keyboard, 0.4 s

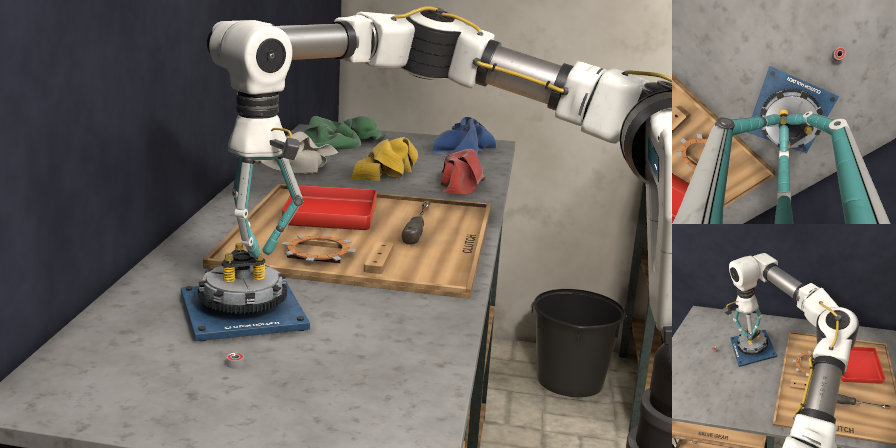R -103 498 1282, 0 100 0, -99 0 -15, 9, tips 0 -12 199, 9 5 199, -9 5 198. Base. Camera 609, 1 34 94, 100 -2 0

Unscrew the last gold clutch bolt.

> e49 z7
